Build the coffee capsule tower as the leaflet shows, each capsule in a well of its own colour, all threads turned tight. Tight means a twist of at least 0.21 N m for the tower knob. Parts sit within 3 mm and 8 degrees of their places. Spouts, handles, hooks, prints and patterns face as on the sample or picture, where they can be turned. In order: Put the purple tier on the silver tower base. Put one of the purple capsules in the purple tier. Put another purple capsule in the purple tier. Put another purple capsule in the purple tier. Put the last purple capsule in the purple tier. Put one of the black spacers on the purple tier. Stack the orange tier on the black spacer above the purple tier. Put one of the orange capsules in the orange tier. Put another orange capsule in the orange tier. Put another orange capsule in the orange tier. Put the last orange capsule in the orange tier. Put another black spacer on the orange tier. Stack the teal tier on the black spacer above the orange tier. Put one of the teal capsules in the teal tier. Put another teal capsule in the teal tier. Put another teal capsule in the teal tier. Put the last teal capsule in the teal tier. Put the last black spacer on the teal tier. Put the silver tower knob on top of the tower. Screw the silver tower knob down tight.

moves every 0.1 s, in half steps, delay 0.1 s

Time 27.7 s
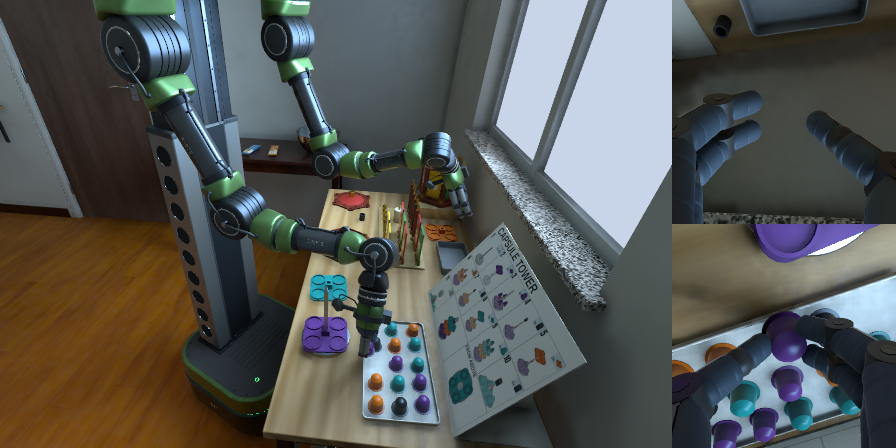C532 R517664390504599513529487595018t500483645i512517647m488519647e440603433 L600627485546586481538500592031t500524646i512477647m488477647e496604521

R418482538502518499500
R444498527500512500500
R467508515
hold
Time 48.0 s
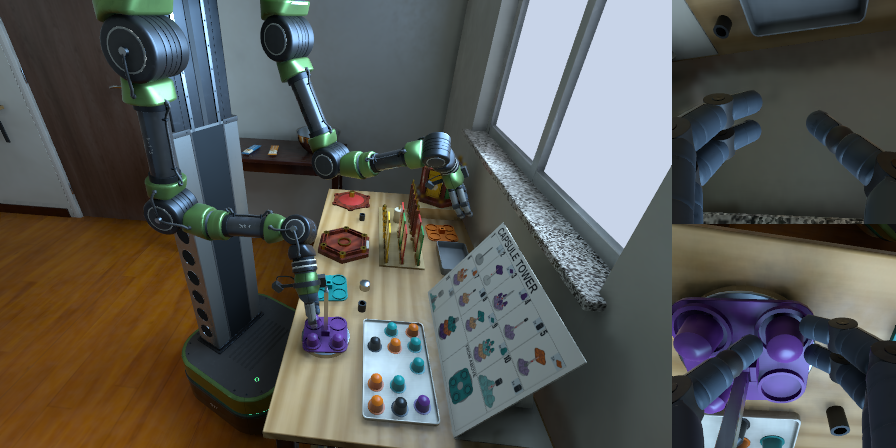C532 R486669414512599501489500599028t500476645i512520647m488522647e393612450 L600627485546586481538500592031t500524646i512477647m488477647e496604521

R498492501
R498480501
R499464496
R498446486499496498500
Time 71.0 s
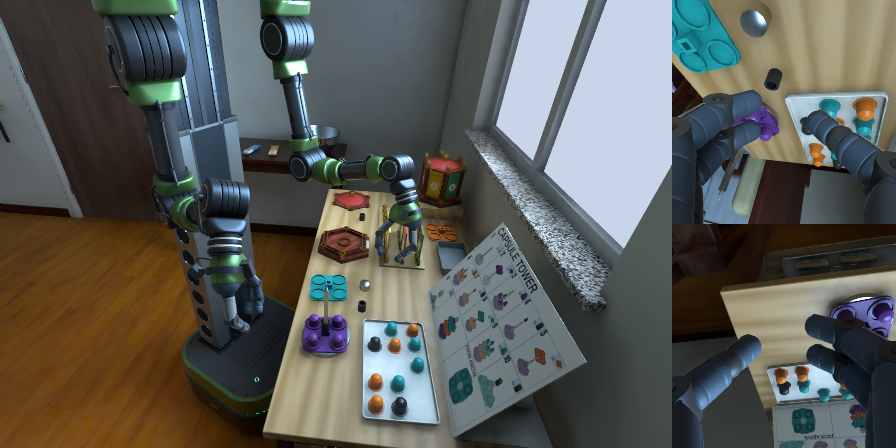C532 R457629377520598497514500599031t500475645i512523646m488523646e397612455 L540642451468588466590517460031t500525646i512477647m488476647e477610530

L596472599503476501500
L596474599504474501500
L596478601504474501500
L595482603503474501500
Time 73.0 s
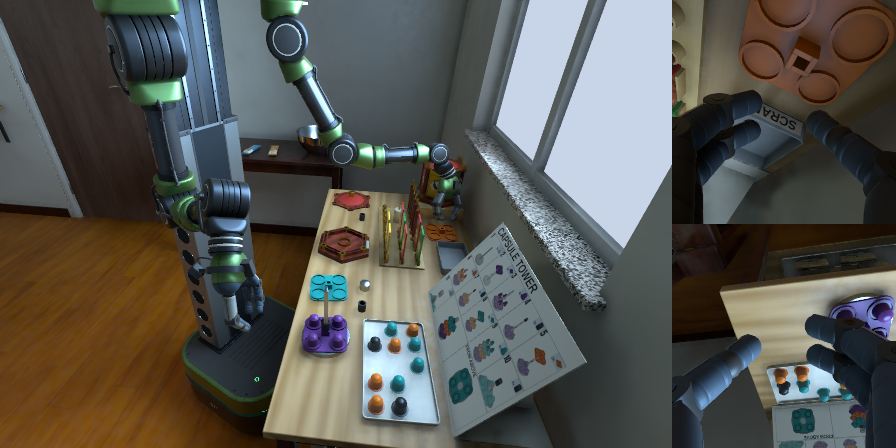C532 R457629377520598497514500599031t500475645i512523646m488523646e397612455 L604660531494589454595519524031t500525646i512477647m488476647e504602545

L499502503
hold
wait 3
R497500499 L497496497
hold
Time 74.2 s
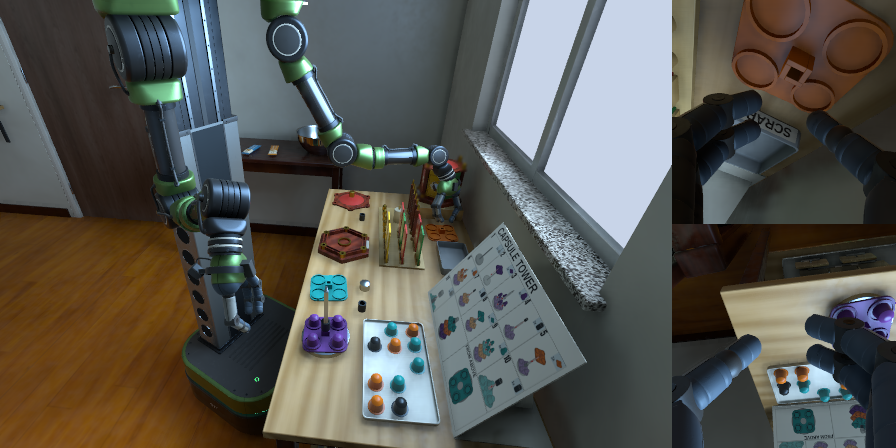C532 R457629377520598497514500599031t500475645i512523646m488523646e397612455 L604662531494589455595518525031t500525646i512477647m488476647e504602545

L497542503
L499552503
L498550501500498500500
L496540501
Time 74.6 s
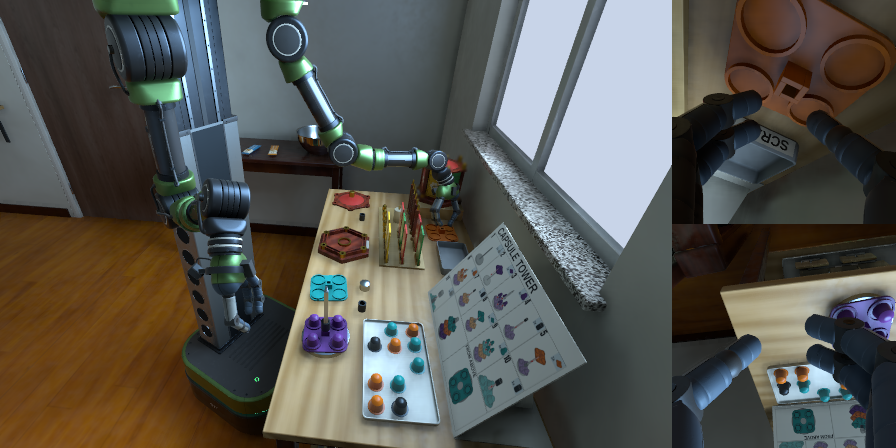C532 R457629377520598497514500599031t500475645i512523646m488523646e397612455 L604668532494589455595519525031t500525646i512477647m488476647e505602545

L496524501
hold
hold
hold
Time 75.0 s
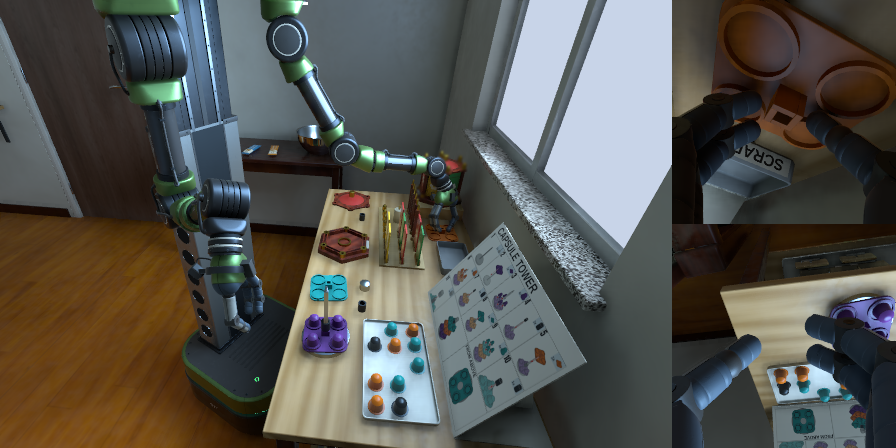C532 R457629377520598497514500599031t500475645i512523646m488523646e397612455 L604673532495589455595519525031t500524646i512477647m488476647e506601545

Lt500500499
hold
Lt500494500i500506500m500506500
Lt500496501
Lt500496501i500506500m500506500
Lt500495500i500506500m500506500
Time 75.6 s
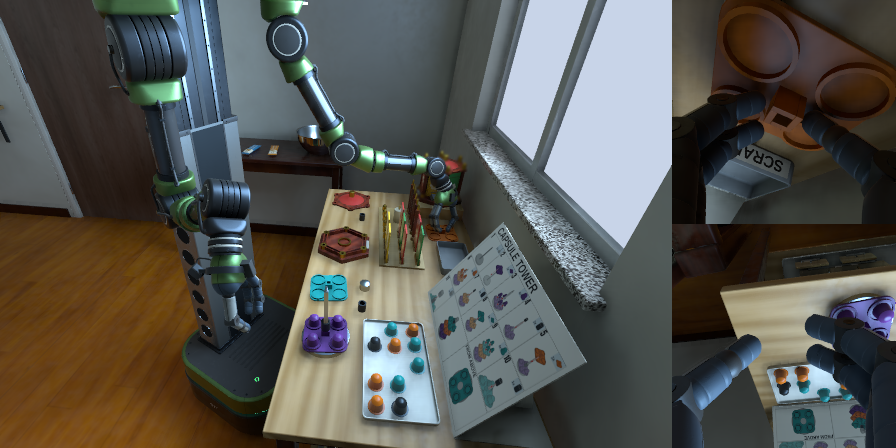C532 R457629377520598497514500599031t500475645i512523646m488523646e397612455 L604673532495589455595518525023t500521646i512480647m488480647e506601545

Lt500494500i500506500m500506500
Lt500494500i500506500m500506500
Lt500500499i500501499m500506499
Lm500506499
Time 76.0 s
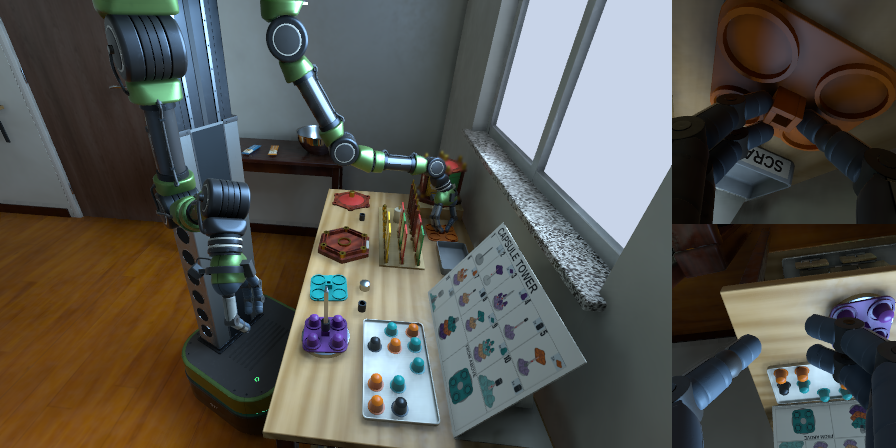C532 R457629377520598497514500599031t500475645i512523646m488523646e397612455 L604673532495589455595519525014t500516646i512484648m488487647e506601545

Lm500506499
Lm500506500
Lm500505500
Lt500497499i500503499m500501499
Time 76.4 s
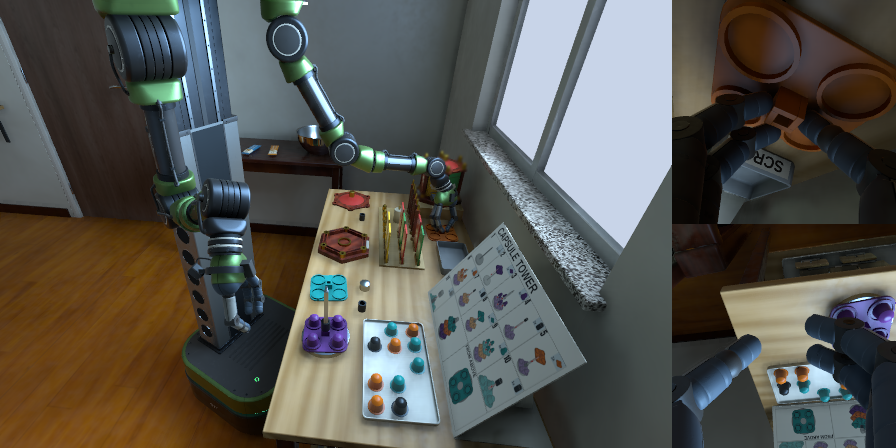C532 R457629377520598497514500599031t500475645i512523646m488523646e397612455 L604673532495589455595519525013t500518645i512484647m488492647e506601545

Lt500494498i500505498m500503497
Lm500502498
L500490500
L500478500i500505499
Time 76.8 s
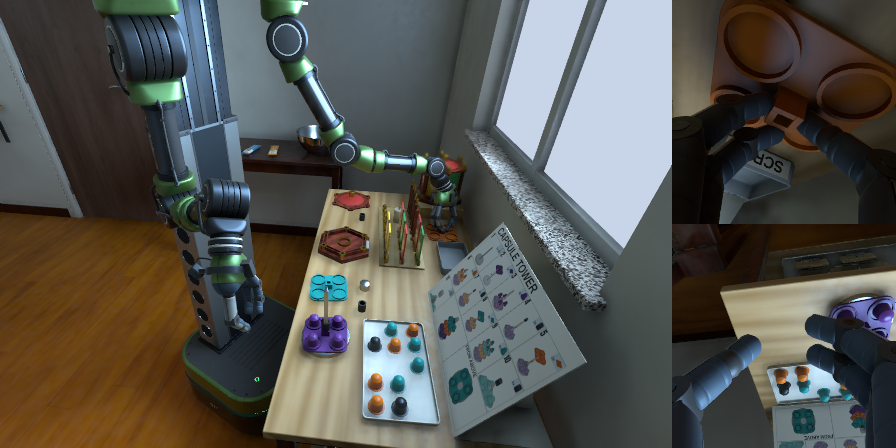C532 R457629377520598497514500599031t500475645i512523646m488523646e397612455 L604673532495589455595519525011t500517645i512484646m488494646e506601545

L496458493
L491438478
L484418457500502500500
L478406432500504500500t500494498i500506498m500503499
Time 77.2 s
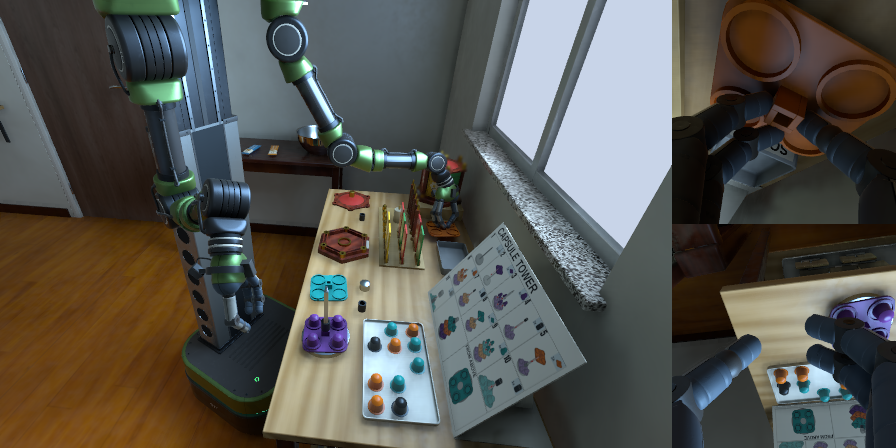C532 R457629377520598497514500599031t500475645i512523646m488523646e397612455 L603667530495589455595518526011t500517645i512484647m488494646e504602545

L472400415t500493498i500507498m500504499
L468400403501504502500i500507497m500504498
L467402399501504502500i500508497
L464406396501504502500t500493498
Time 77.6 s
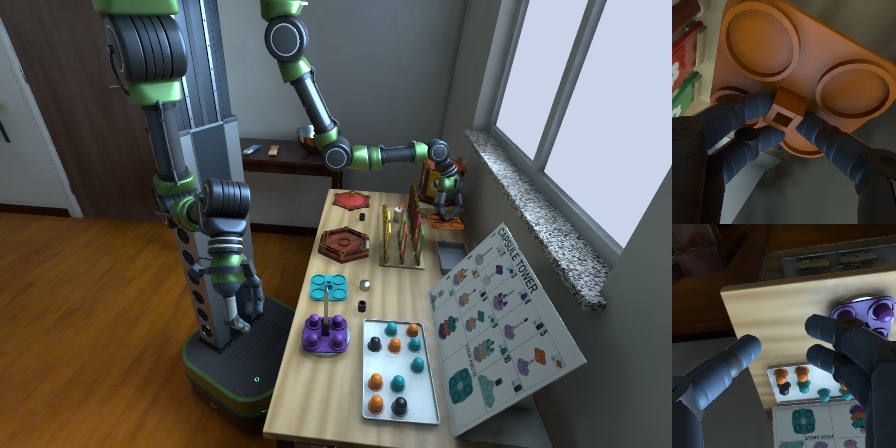C532 R457629377520598497514500599031t500475645i512523646m488523646e397612455 L599651516494589456595518524010t500516645i512484647m488494646e500604541

L457414394m500503499
L447422391500502500500
L435434391
L422446391
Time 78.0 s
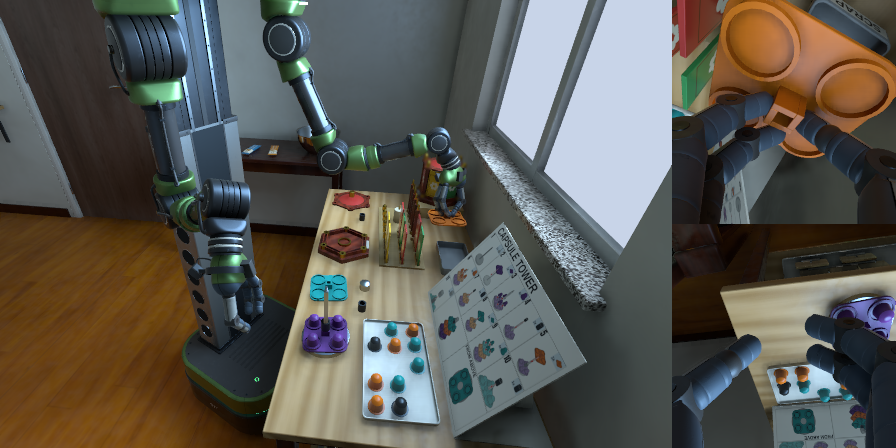C532 R457629377520598497514500599031t500475645i512523646m488523646e397612455 L592637499493590456596518523009t500516645i512484647m488495646e497605536

L413458394
L407468396
L402476400
L398480401
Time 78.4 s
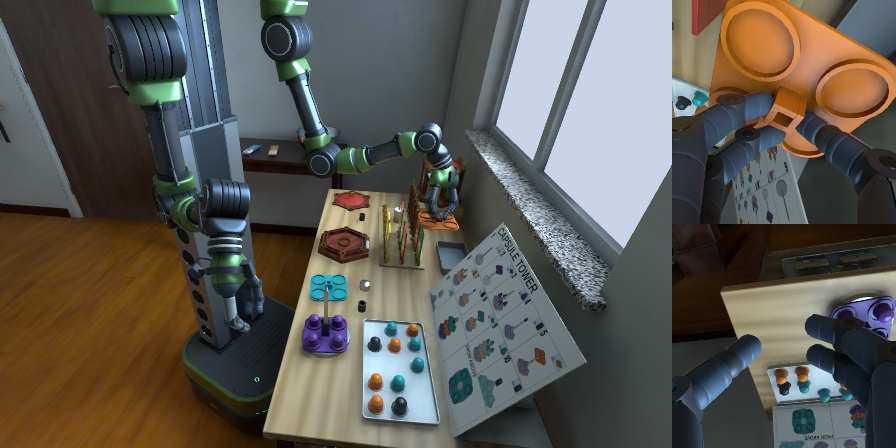C532 R457629377520598497514500599031t500475645i512523646m488523646e397612455 L578630481493590456596518522009t500516645i512484647m488495646e491607531

L394484402498500501500
L394486402
L393486405498498501500
L393486405
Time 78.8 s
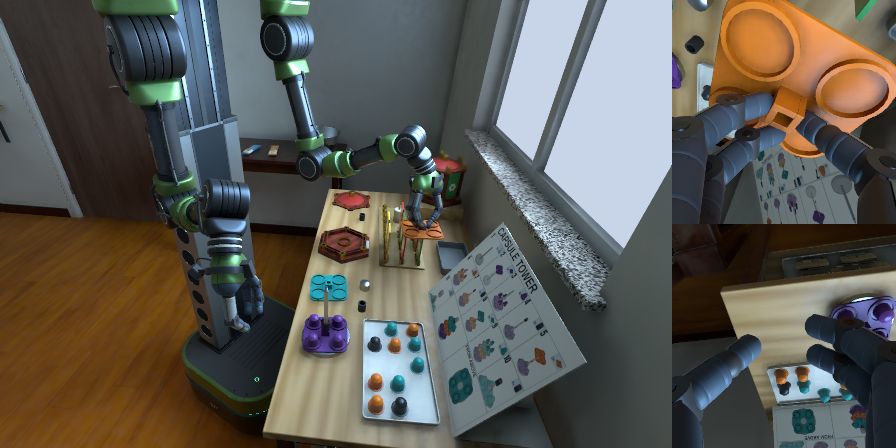C532 R457629376520598497514500599031t500475645i512523646m488523646e397612455 L561628465493590456596518523009t500516645i512484647m488495646e483609529

L393486407
L393486407t500493497i500509497m500502499
L393488407498498501500
L393488405
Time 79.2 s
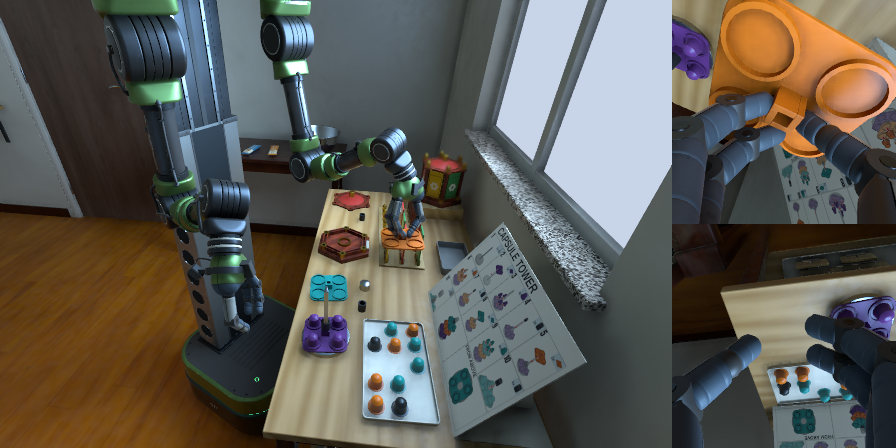C532 R457629376520598497514500599031t500475645i512523646m488523646e397612455 L544626449494590456595518524009t500516645i512484647m488494646e477610526

L391490405
L393490405
L393490407500498500500
L393490407
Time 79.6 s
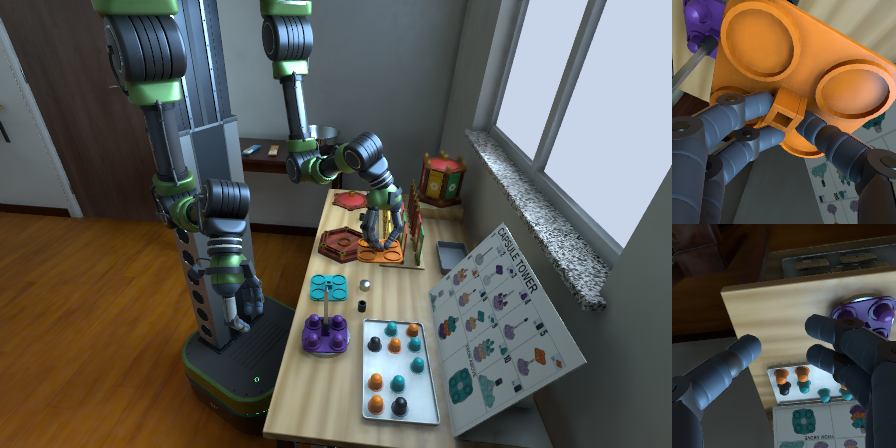C532 R457629376520598497514500599031t500475645i512523646m488523646e397612455 L526625433494589455595518524009t500516645i512484647m488494646e474609522

L392492407
L391492405498498501500
L395496410
L402500414
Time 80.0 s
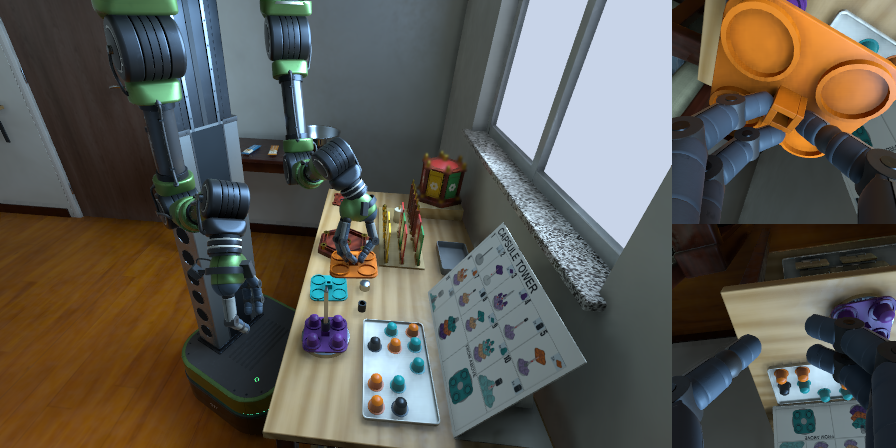C532 R457630376520598497514500599031t500475645i512523646m488523646e397612455 L509624417495589455595518526009t500516644i512484647m488494646e472607513

L418506430
L442514452
L466514473
L484510490i500510496m500501500
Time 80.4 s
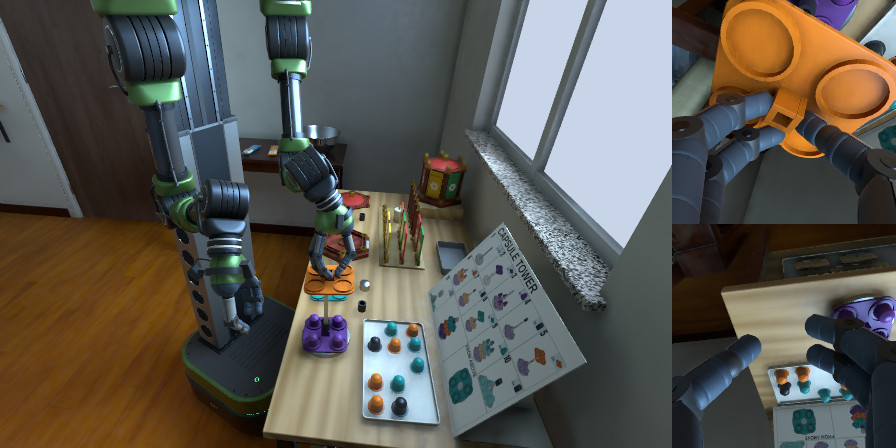C532 R457630376520598497514500599031t500475645i512523646m488523646e397612455 L496625406495589455595518526009t500516644i512484647m488494646e469605505

hold
hold
hold
hold
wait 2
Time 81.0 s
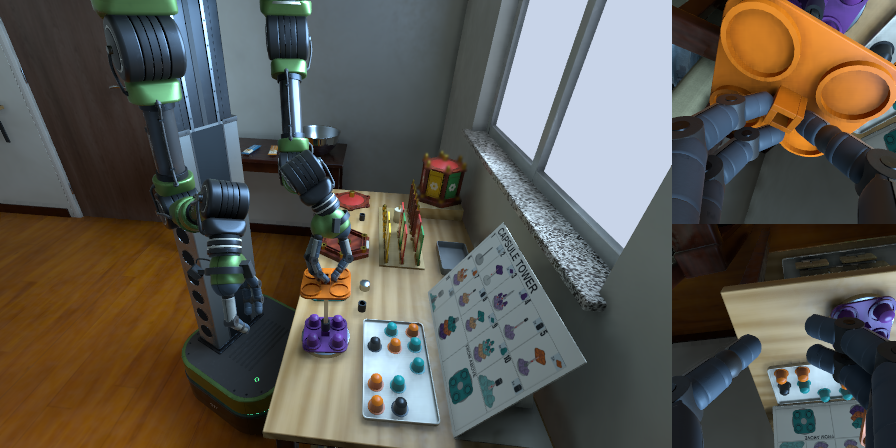C532 R457630376520598497514500599031t500475645i512523646m488523646e397612455 L495626405495589455595518526009t500516644i512485647m488494646e468605505

L501498504
hold
L501498504
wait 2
L501502502503500501500
L499506503508500504500
L499510503512498504500
L499516503513498506500
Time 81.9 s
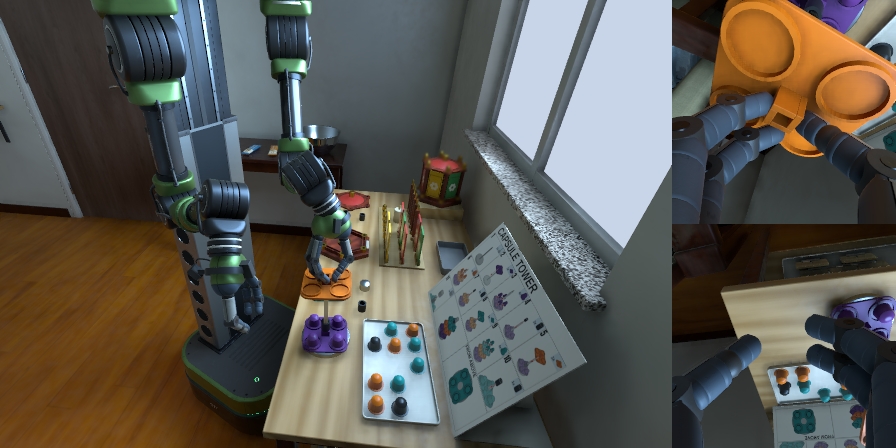C532 R457630376520598497514500599031t500475645i512523646m488523646e397612455 L495627405494590456595519526009t500516644i512485647m488494646e468604504

L499522503510500505500
L501526502
L501528504503500501500
L499530504
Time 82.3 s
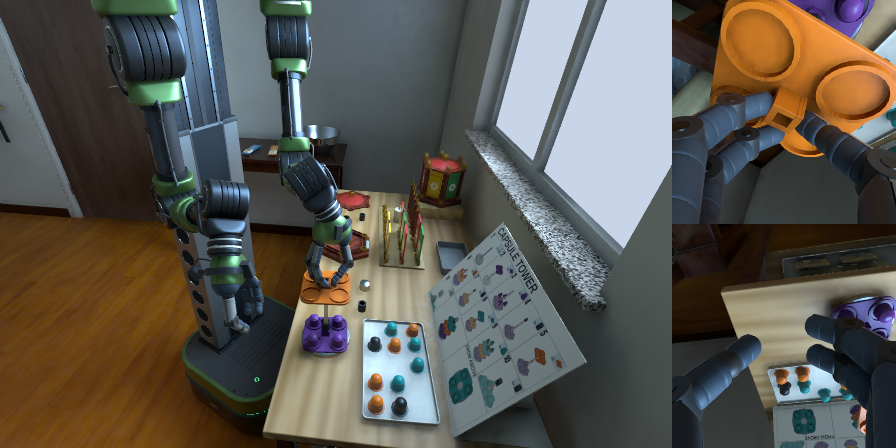C532 R457630376520598497514500599031t500475645i512523646m488523646e397612455 L495630405492592462594520528009t500516644i512485647m488494646e469603502

L499532504
L499534503
L499534503
L501532502
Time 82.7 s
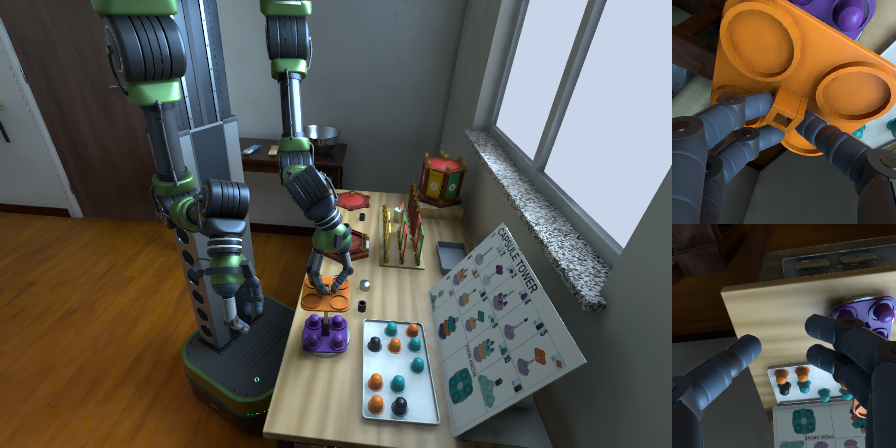C532 R457630376520598497514500599031t500475645i512523646m488523646e397612455 L495636405492592462594520528009t500516644i512485646m488494646e469604503

L499522503
Lm500504498
hold
hold
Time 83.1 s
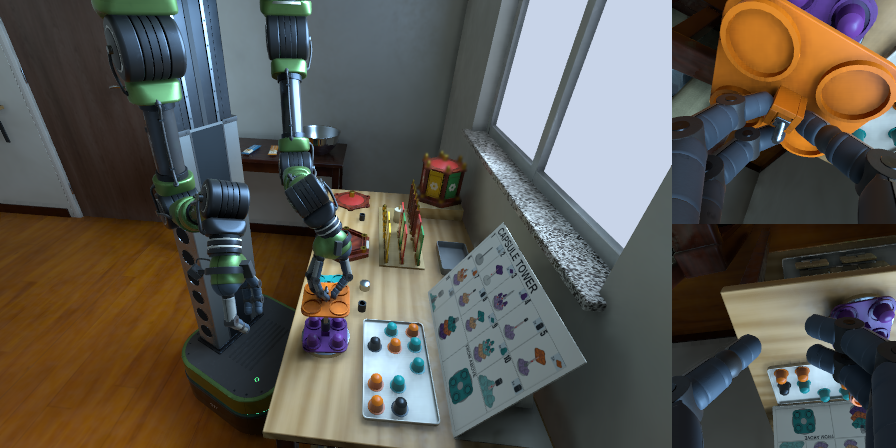C532 R457630376520598497514500599031t500475645i512523646m488523646e397612455 L495640405492592462594520528009t500516644i512485646m488495646e468604504

hold
L501510502
L501522502500498500500
L501544502
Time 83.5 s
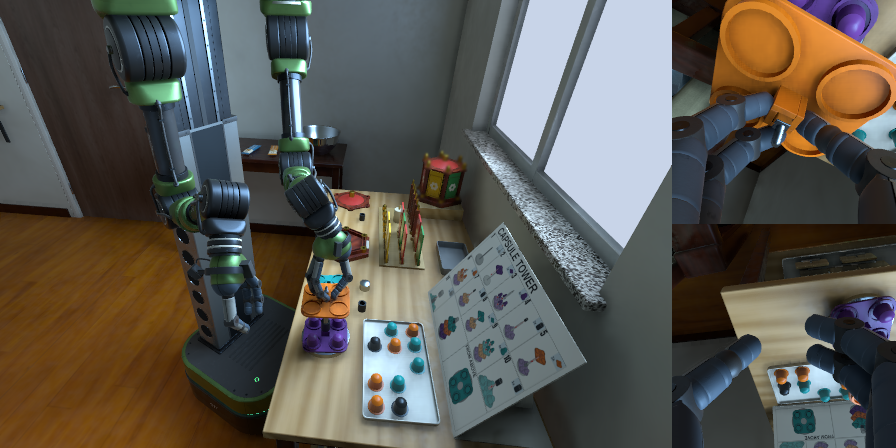C532 R457630376520598497514500599031t500475645i512523646m488523646e397612455 L495641405492592462594520528009t500516644i512485646m488495646e468604504

L499562503
L499572503
L499572503
L499558503
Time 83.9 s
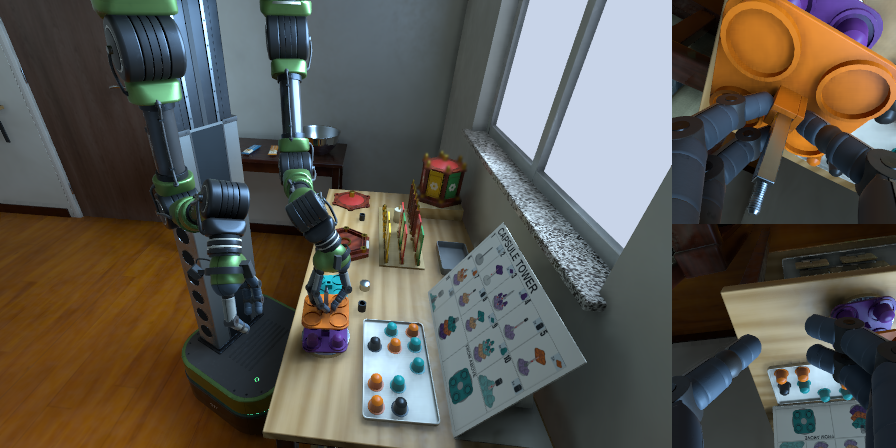C532 R457630376520598497514500599031t500475645i512523646m488523646e397612455 L495651405492592462594520529009t500516644i512485646m488495646e468605506

L499540503t500495499i500509497m500502499
L499522503i500508497m500501499
Lt500496499
hold
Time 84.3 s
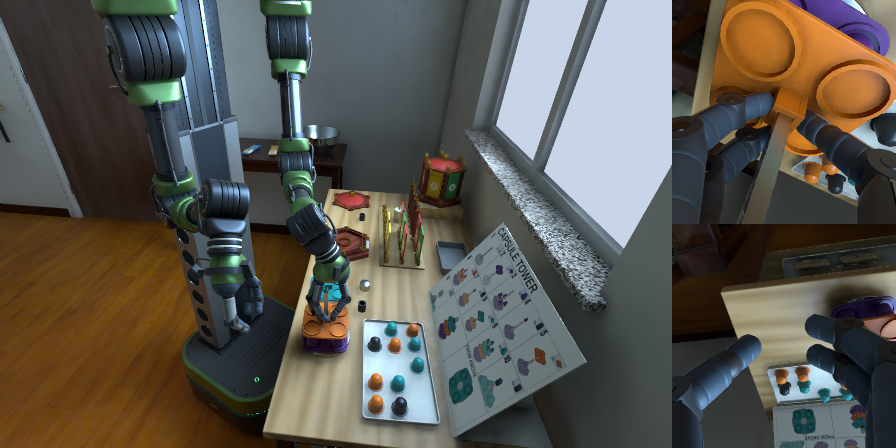C532 R457630376520598497514500599031t500475645i512523646m488523646e397612455 L495658405492592462594520529009t500516645i512485646m488495645e468605506

Lt500495498
hold
hold
Lt500498500i500504499m500501500
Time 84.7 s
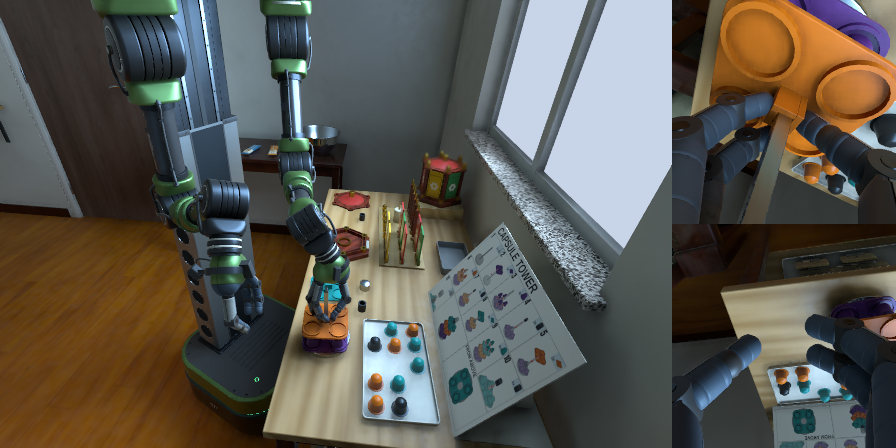C532 R457630376520598497514500599031t500475645i512523646m488523646e397612455 L495658405492592462594520529009t500516645i512485646m488495645e468605506

Lt500500501i500501500m500501500
Lt500502500i500499500m500499500
Lt500503500i500497500m500497500
Lt500505500i500496500m500495500
Lt500509500i500493499m500487500
Lt500510501i500495500m500484501
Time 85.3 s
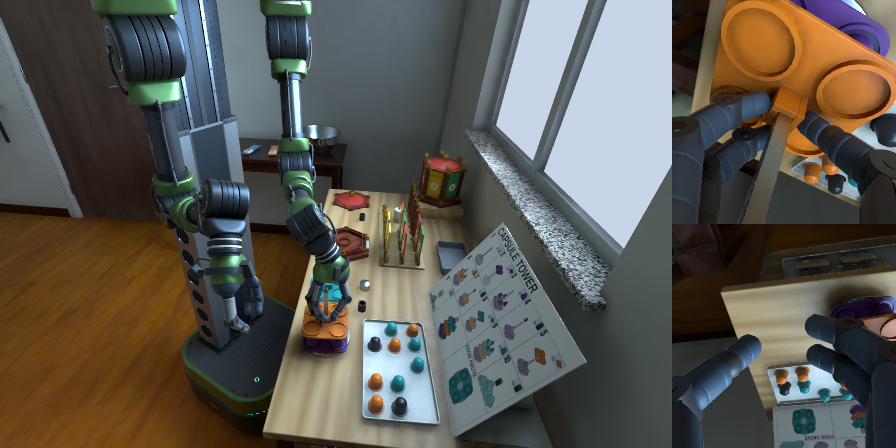C532 R457630376520598497514500599031t500475645i512523646m488523646e397612455 L495658405492592462594520529014t500518644i512482647m488492646e468605506

Lt500510501i500497500m500488501
Lt500509501
Lt500508501
L501496504
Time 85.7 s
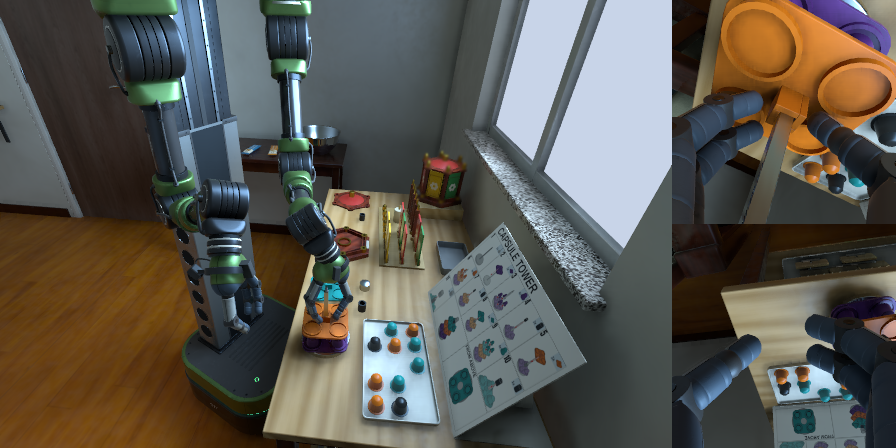C532 R457630376521598497514500599031t500475645i512523646m488523646e397612455 L495658405492592462594520529031t500526644i512477646m488478647e468605506

L501484504t500506502
L499472511502504499500t500504502
L496462527504512499500t500501501
L497466543508524498500t500494500
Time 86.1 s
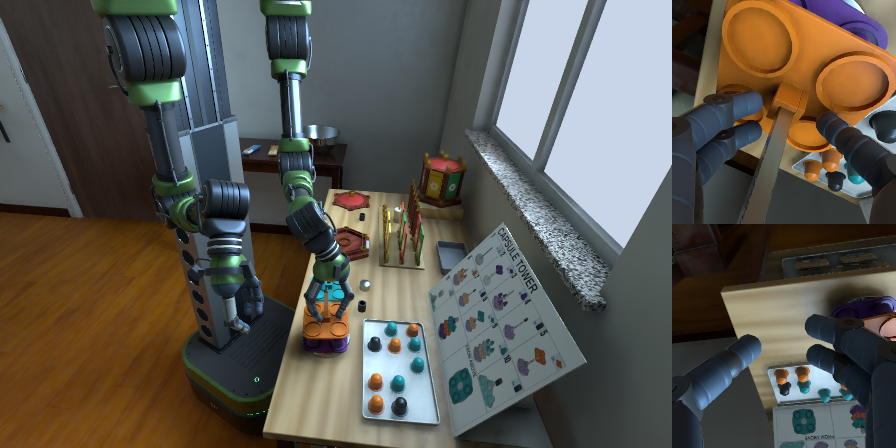C532 R457630376520598497514500599031t500475645i512523646m488523646e397612455 L495656406492592463594520529038t500532646i512477646m488477647e468605506

L504478558511534496500t500492499
L524490555513540496500
L552498544515544495500
L580502526515544493500
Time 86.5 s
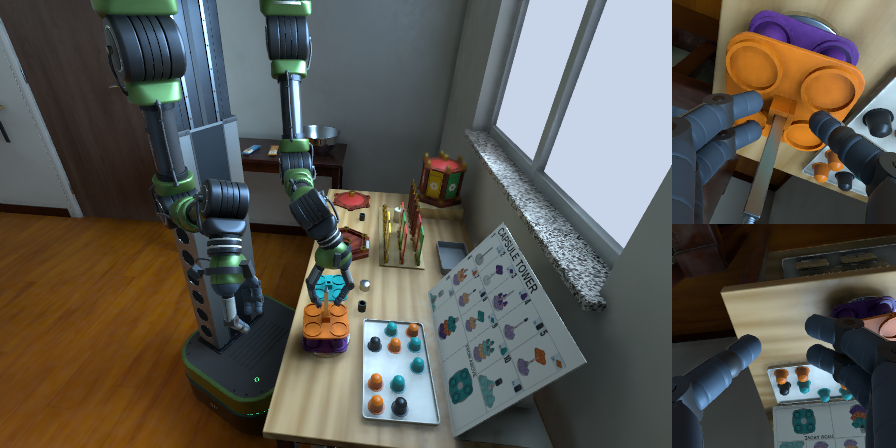C532 R457629376521598497514500599031t500475645i512523646m488523646e397612455 L496652413488594469598517514031t500526646i512477646m488477647e468607512

L602504509516546491500
L614506496515546489500
L616506487515546487500
L617510485515544487500
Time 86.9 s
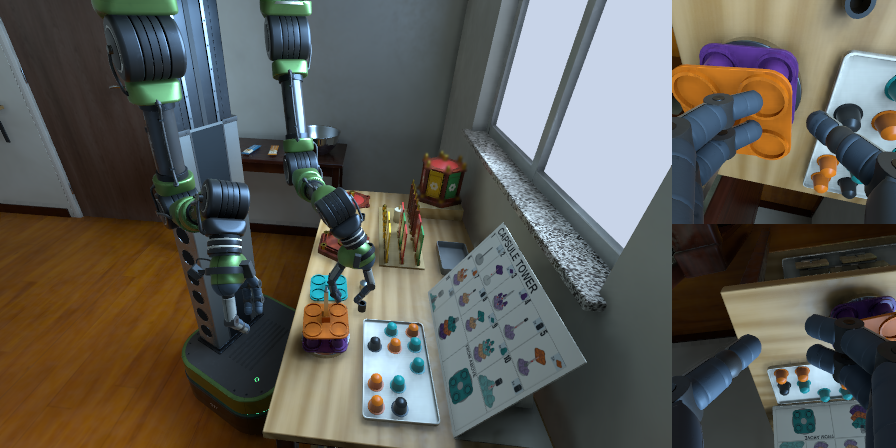C532 R457630376520598497514500599031t500475645i512523646m488523646e397612455 L511653416486597481599513489030t500525645i512477646m488477647e473606509

L615514483512544486500
L616518483511544484500
L616520483510544484500
L614520481509542482500
